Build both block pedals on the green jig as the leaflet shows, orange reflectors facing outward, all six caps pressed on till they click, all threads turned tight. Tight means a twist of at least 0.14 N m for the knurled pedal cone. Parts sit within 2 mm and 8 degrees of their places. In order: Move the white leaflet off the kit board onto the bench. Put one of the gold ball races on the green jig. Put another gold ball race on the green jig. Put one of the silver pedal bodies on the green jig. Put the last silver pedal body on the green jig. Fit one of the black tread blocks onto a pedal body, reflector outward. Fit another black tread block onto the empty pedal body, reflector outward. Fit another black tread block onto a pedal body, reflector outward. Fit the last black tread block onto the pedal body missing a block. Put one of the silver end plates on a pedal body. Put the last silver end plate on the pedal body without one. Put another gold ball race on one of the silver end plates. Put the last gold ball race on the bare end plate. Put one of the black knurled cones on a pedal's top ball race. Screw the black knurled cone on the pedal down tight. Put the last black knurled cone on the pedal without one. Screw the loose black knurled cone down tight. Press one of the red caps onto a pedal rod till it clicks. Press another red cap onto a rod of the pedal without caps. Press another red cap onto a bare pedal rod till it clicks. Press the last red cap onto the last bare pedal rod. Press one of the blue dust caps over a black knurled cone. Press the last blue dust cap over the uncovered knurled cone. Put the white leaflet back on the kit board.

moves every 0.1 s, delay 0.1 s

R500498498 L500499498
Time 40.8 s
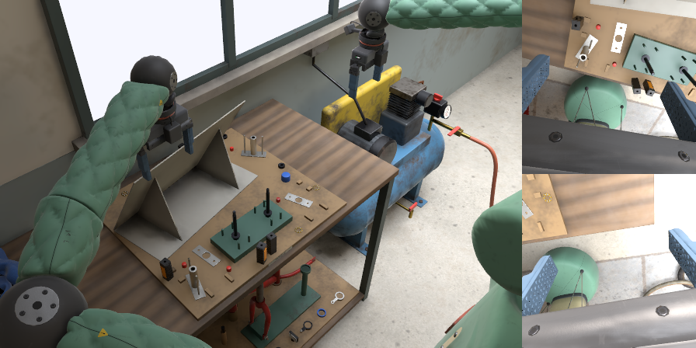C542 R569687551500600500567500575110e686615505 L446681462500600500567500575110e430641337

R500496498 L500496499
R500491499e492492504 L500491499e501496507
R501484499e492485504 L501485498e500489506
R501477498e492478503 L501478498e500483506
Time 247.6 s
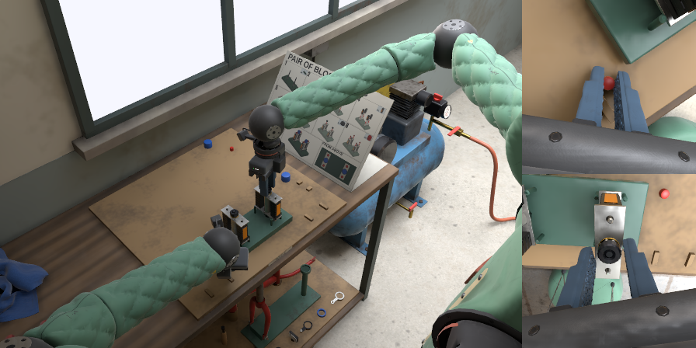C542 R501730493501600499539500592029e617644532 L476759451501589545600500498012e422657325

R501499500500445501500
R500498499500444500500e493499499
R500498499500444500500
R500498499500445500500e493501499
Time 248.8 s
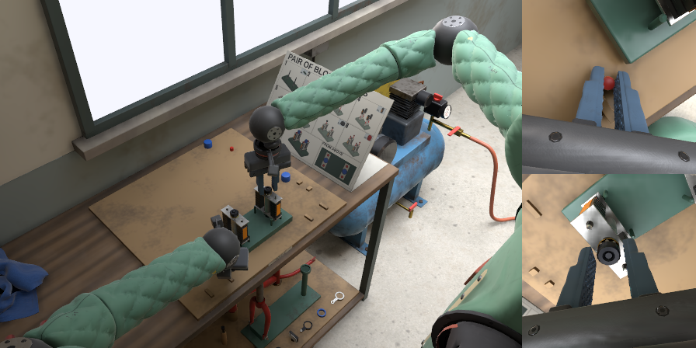C542 R501731494500600500412500453029e617641532 L476759451501589545600500498012e422658325

R501499499500444500500e494502499
R500498499500445501500
R500498499500445501500e494501499
R500498499500449500500
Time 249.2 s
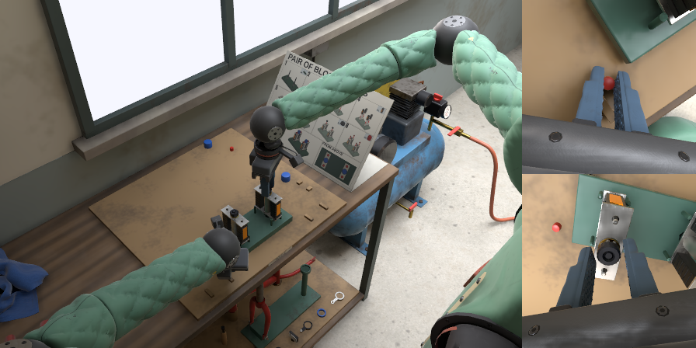C542 R501731494499600500475500403029e617641532 L476759451501589545600500498012e422658324

R500498499500467500500
R501499499
hold
R501499499500500500471
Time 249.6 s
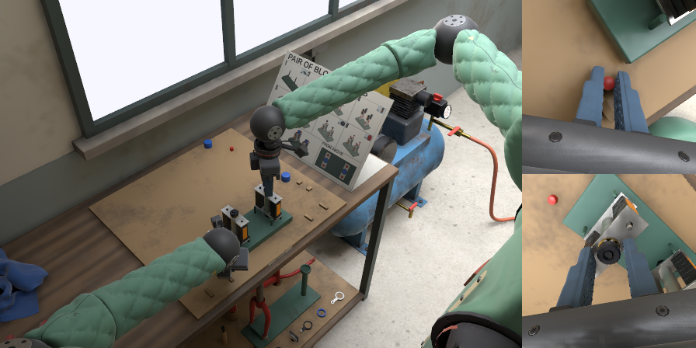C542 R501730494499600500514500401029e617641532 L476759451501589545600500498012e422658324

hold
R500498499
R500498499
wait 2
R500498499500504500500
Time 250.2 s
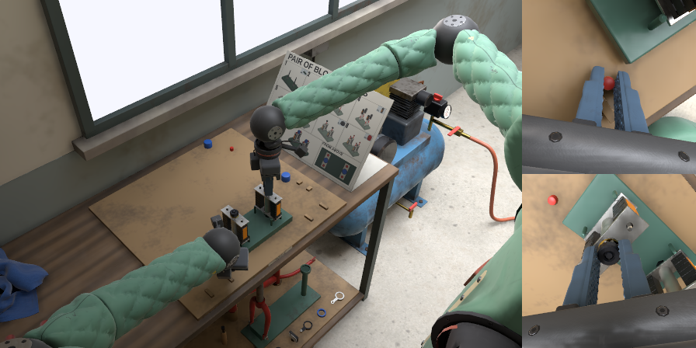C542 R501731494499600500514500401021e617641532 L476759451501589545600500498012e422658324

R500498499500523500500e493501499
R500498499500544500500
R500498499500554500500
R500498499501556500500e495503500
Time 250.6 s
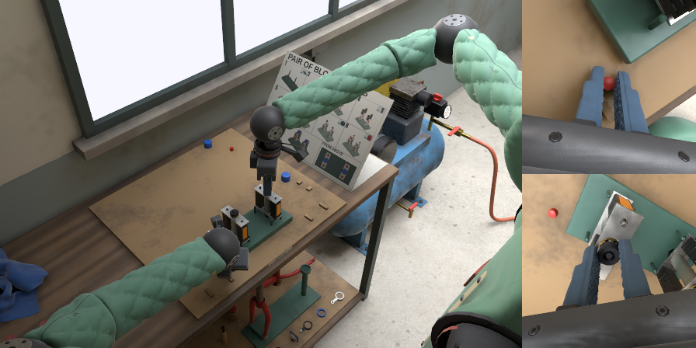C542 R501731494499600500482500402021e617641532 L476759451501589545600500498012e422658324

R500498499501556500500
R500498499500556500500e493503499
R500498499500555500500
R500498499500555500500
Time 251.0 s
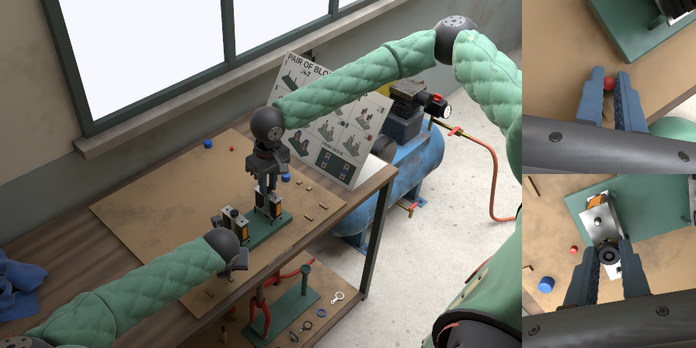C542 R501731494500600500411500455020e617642532 L476759451501589545600500498012e422658324

R500498499500556500500e493504499
R501498499500556500500
R501498499500555499500
R501498499500556499500e492505499
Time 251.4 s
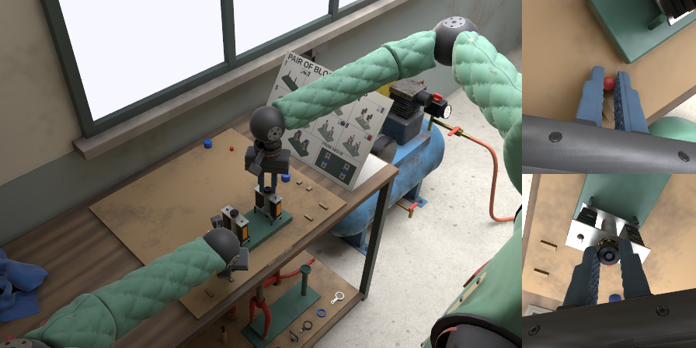C542 R501731493500600500403500525020e617642532 L476759451501589545600500498012e421658324

R501498499500556500500
R501498499500555500500e493504499
R501498499500556499500
R501498499500556499500e494505500
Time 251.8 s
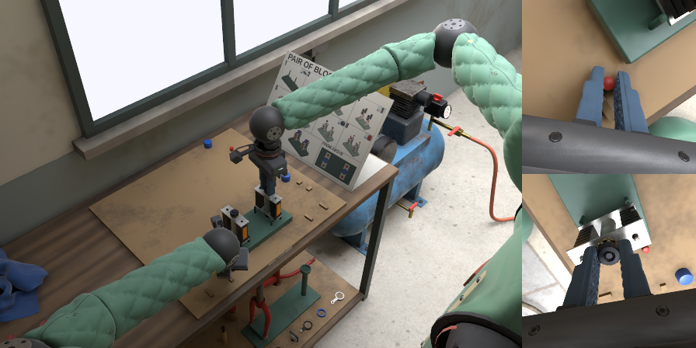C542 R501731494500600500462500593020e617643532 L476759451501589545600500498012e422658324

R501498499500555500500
R501499499500556500500e495504500
R501499499500555500500
R501499499500556499500e495505500
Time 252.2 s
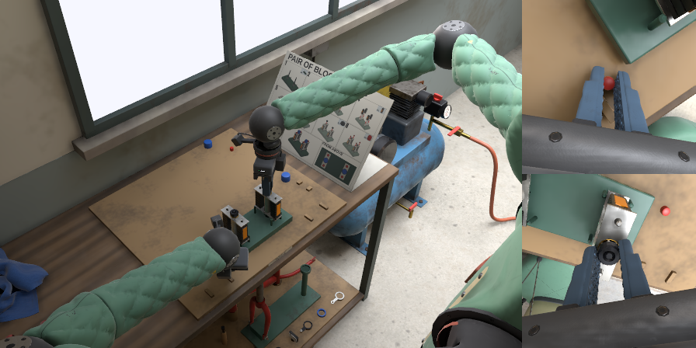C542 R501731494500600500542500591020e618644532 L476759451501589545600500498012e422657325

R501499498500555499500
R501499498500555500500e495504500
R501499498500555500500
R501499498500556500500e494506499
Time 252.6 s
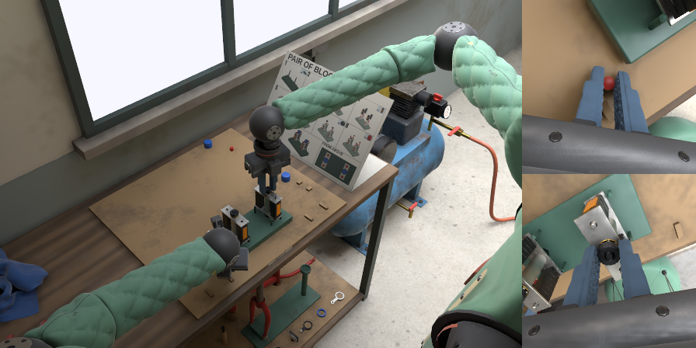C542 R501731494500600499591500541020e618645532 L476759451501589545600500498012e422657325

R501499498500556500500
R500499498500556500500e495504500
R500499498500555500500
R500499498500552500500
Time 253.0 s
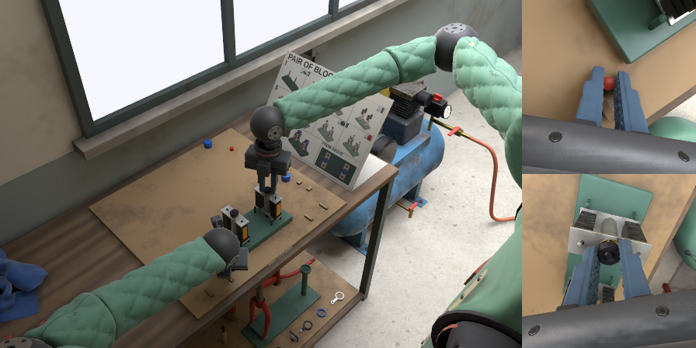C542 R501731494499600499592500460020e619646532 L476759451501589545600500498012e422658324

R500499499500533500500
R500499499500512500500
hold
hold
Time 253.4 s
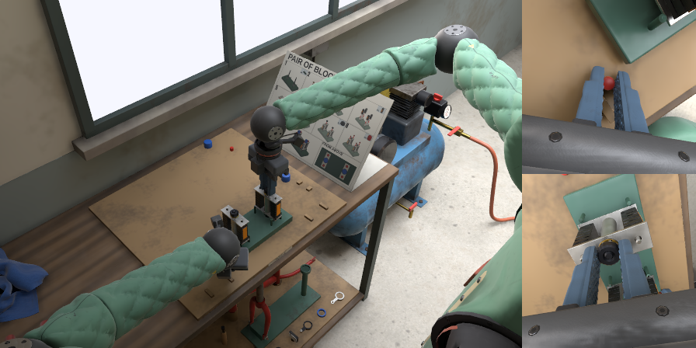C542 R501731494499600500562500421020e619647532 L476759451501589545600500498012e422658324

R500499498500500500510
R500499498500500500508
hold
hold
R501498499500488500500e493499499
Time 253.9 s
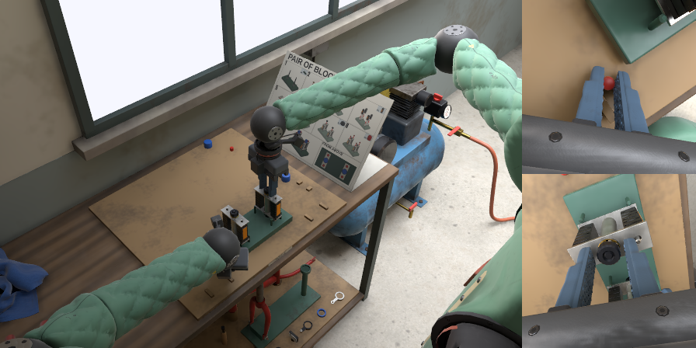C542 R501731493499600500562500421028e619647532 L476759451501589545600500498012e422658324

R501498499500466500500
R500498499500450500500e492500499
R500499499500446500500
R500498500500445500500e492500499
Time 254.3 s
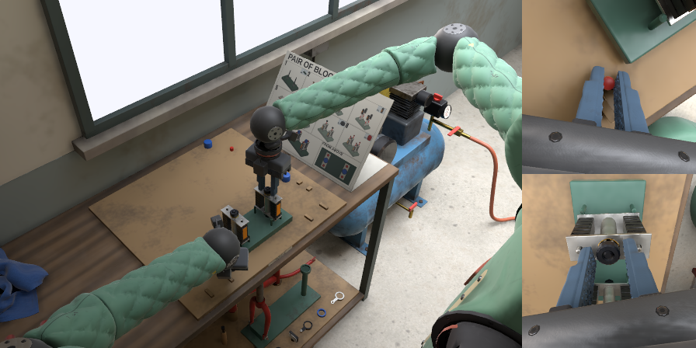C542 R501731493499600499589500454028e618646532 L476759451501589545600500498012e422658325

R501498499500444500500
R501497499500444500500e493500500
R501499499500444500500
R500498499500444500500e492500500
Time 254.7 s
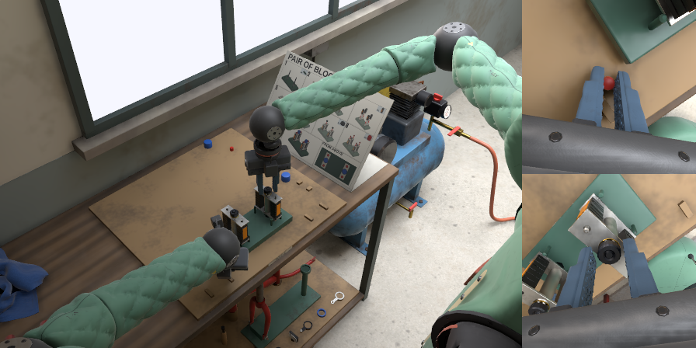C542 R501731493500600499594500533028e618645532 L476759451501589545600500498012e422658325

R501499499500444500500
R501498499500444500500e493500500
R501500499500444500500
R500498499500444500500e492499499 Le501501505
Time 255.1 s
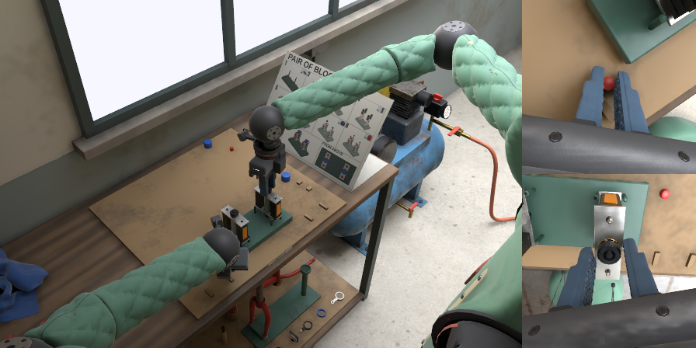C542 R501731493501600499539500592028e618645532 L476759451501589545600500498012e422657325

R501499499500444500500
R500498500500444500500e493498499
R500498500500445500500
R500498499500444500500
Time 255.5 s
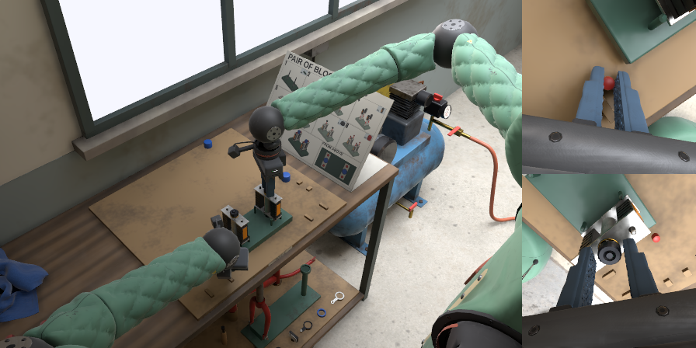C542 R501731494501600500459501591028e617643532 L476759451501589545600500498012e422657325

R501499499500445501500e494500499
R501498499500446501500
R500498499500446500500
R500499499500445500500e493502499
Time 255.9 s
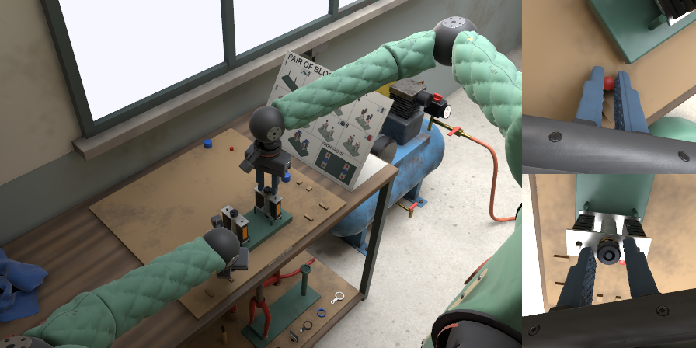C542 R501731494500600500402500522028e617642532 L476759451501589545600500498012e422657325

R500498499500445500500
R500498499500444501500e494499499
R501499499500445501500
R501498499500444500500
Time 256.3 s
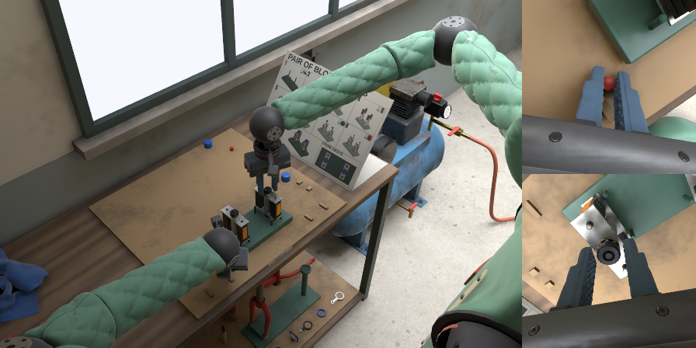C542 R501731494500600500412500453028e617641532 L476759451501589545600500498012e422657325

R501499499500444500500e493502499
R500499499500445500500
R500498499500445501500e494501499
R500498498500458501500
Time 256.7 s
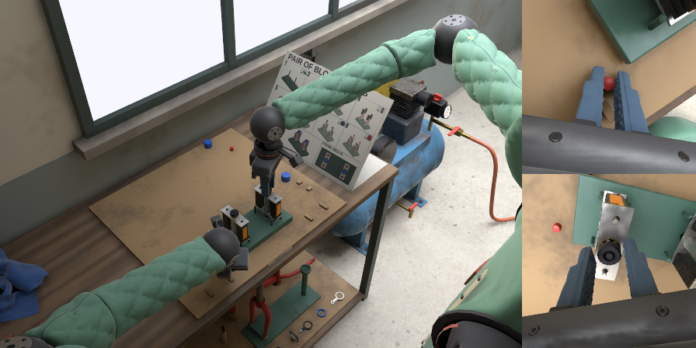C542 R501731494500600500476500403028e617641532 L476759451501589545600500498012e422657325

R500498499500479500500
hold
R501499499
R501499499500500500472
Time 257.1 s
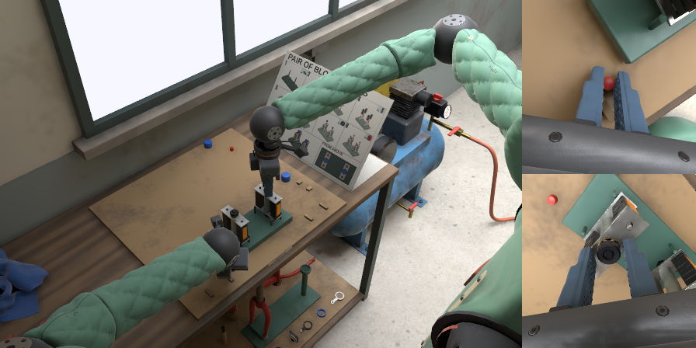C542 R501731494500600500514500401028e617640532 L476759451501589545600500498012e422657325

hold
hold
hold
R500498499500513500500
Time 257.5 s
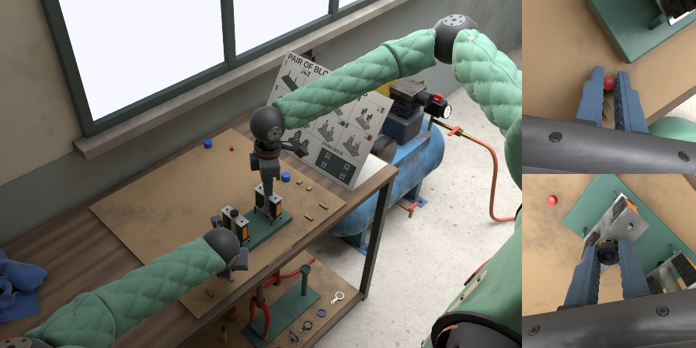C542 R501731494500600500514500401019e617641532 L476759451501589545600500498012e422657325

R500498499500534500500e496503500
R500498499501550500500
R500498499501555500500e493503499
R500498499500555500500
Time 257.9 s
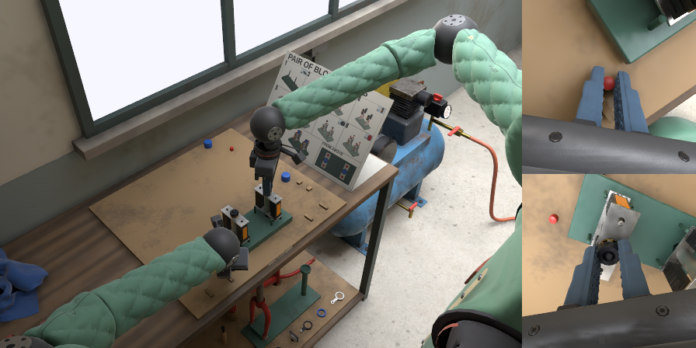C542 R501731494500600500472500404019e617641532 L476759451501589545600500498012e422657325

R500498499500555500500e496504500
R501498499500555500500 Le501502503
R501498499501556500500
R501498499501556500500e493504499
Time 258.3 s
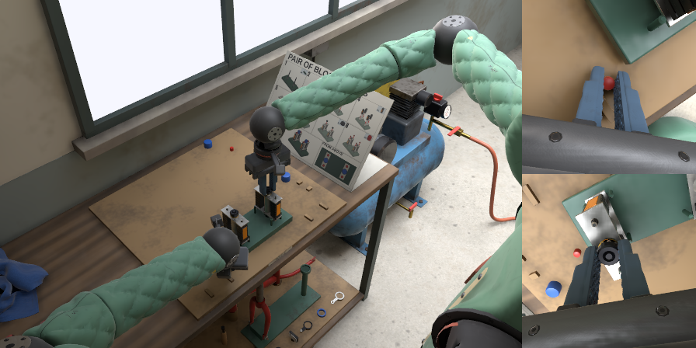C542 R501731494500600500411500455019e617641532 L476758451501589545600500498012e422657325

R500498499500555500500
R501498499500556500500
R501498499500556500500e494507499
R501498499500556500500
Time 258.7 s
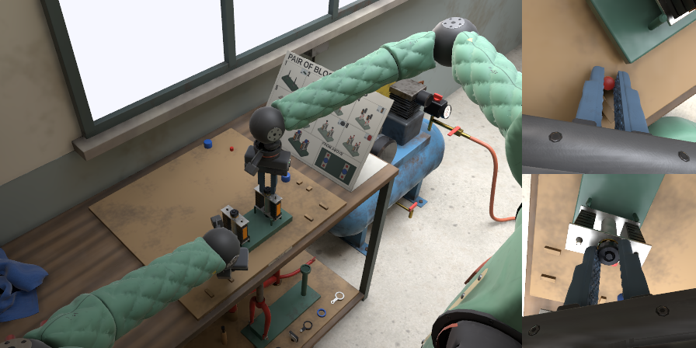C542 R501731494500600501406500535019e617643532 L476759451501589545600500498012e422658324

R501498499500556500500e493503499
R501498499500556500500
R501498499500555500500e493504499
R501498499500556500500
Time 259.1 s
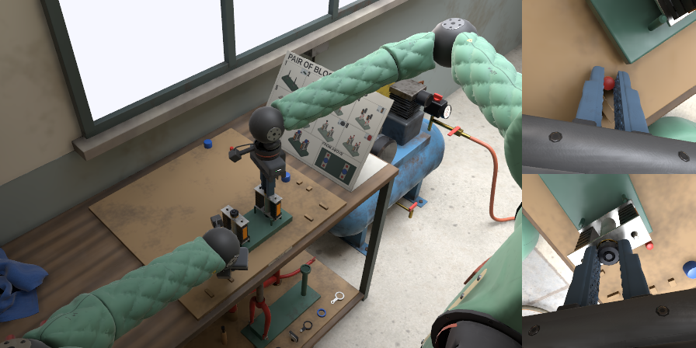C542 R501731494501600500462500592019e617643532 L476759451501589545600500498012e422658324

R501498499500556500500e495507500
R501498499500555500500e495504498
R501498499500555500500
R500498499500555500500e495507500
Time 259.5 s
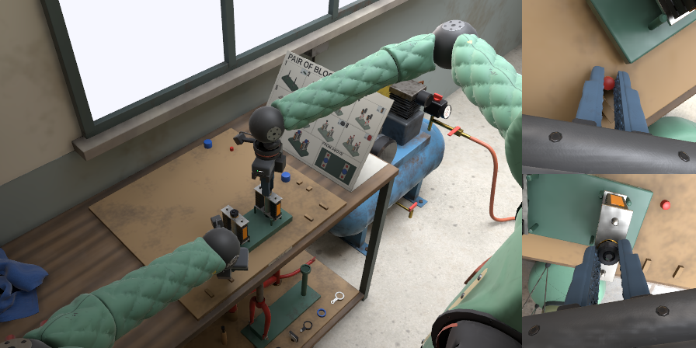C542 R501731494500600500542500591019e617644532 L476759451501589545600500498012e422658324

R500498499500556500500
R500498499500556500500e495503500
R501498499500555500500
R501498499500556500500
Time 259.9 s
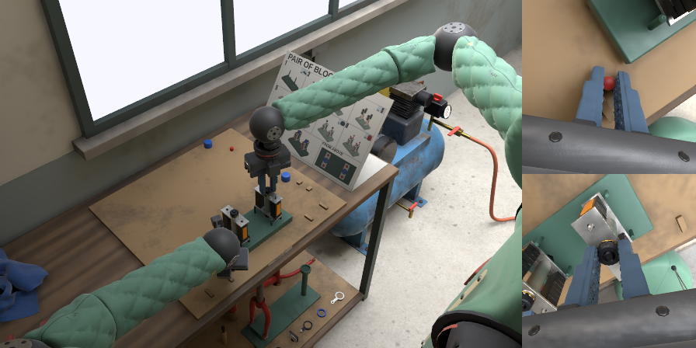C542 R501731494500600499595500531019e618645532 L476759451501589545600500498012e422658324

R501498499500555500500e496504500
R500499499500555500500
R500499499500556500500
R500499499500543500500e494506499
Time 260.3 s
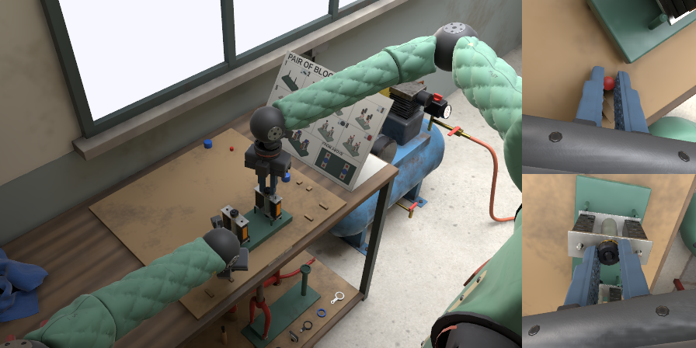C542 R501731494500600499587500451019e618646532 L476759451501589545600500498012e422658324

R500498499500521500500
hold
R500498499500501500500
hold
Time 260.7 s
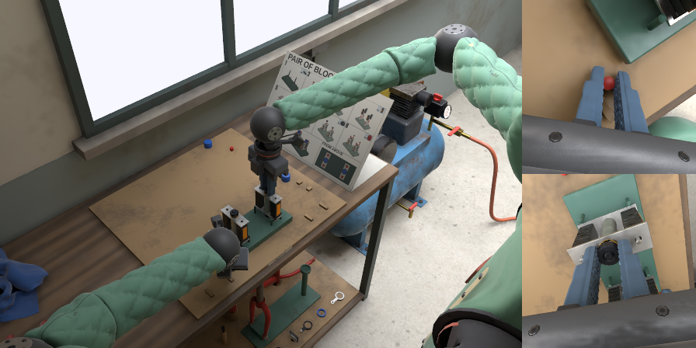C542 R501731494499600500562500421019e619647532 L476759451501589545600500498012e422658325

hold
R500498499500500500510
R500498499500500500509
hold
hold
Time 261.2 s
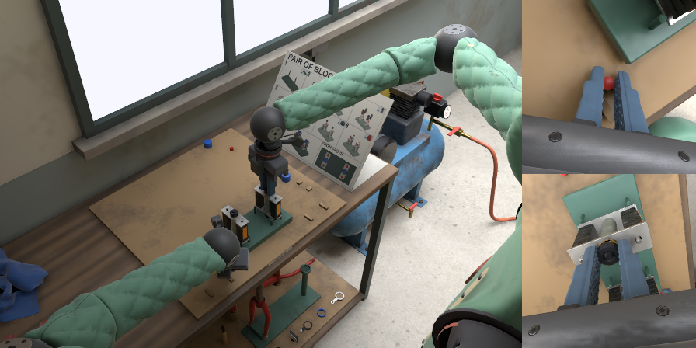C542 R501731494499600500561500421028e619647532 L476759451501589545600500498012e422658324

R501498499500496500500
R501497499501491499500
R501497499501478499500
R500498498500460500500e493499500
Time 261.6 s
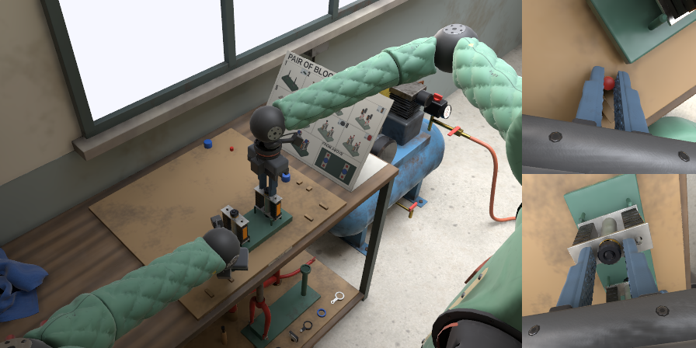C542 R501731494500600500569500428028e618647532 L476759451501589545600500498012e422658324

R501499499500448500500
R500498499500445500500e493500499
R500497499500445500500
R501498499500445500500e494501500
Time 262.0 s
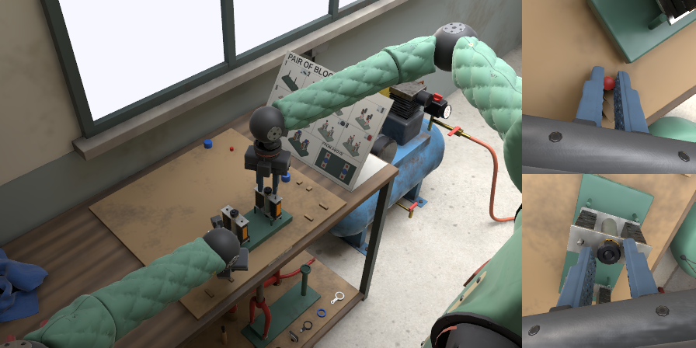C542 R501731494500600500599500485028e618645532 L476759451501589545600500498012e422658324

R501499499500444500500
R500498499500443500500e494500500
R501499499500444500500
R501498499500444500500e494499499 Le501501505
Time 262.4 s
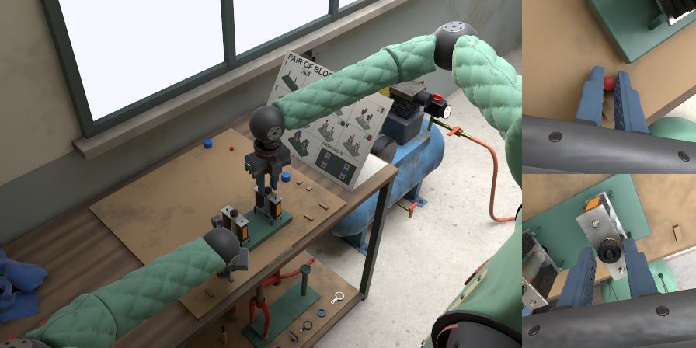C542 R501731493500600500572500570028e618644532 L476759451501589545600500498012e422658324

R501499499500443500500
R500498499500443500500e493500499
R500499499500444500500
R500498499500444500500e493500499
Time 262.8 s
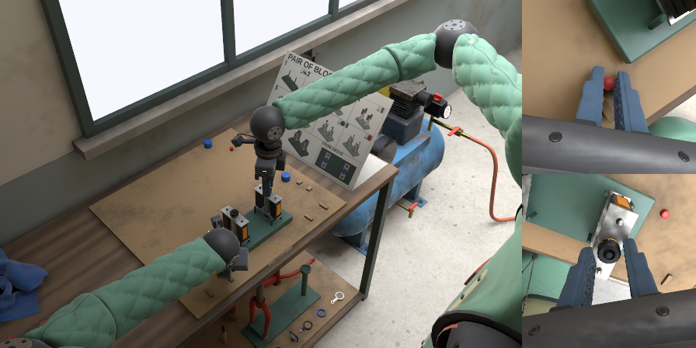C542 R501731494500600500507500600028e618644532 L476759451501589545600500498012e422658324

R500498499500444500500
R500498499500444500500e493501499
R501499499500445500500
R501498499500444500500e493499499
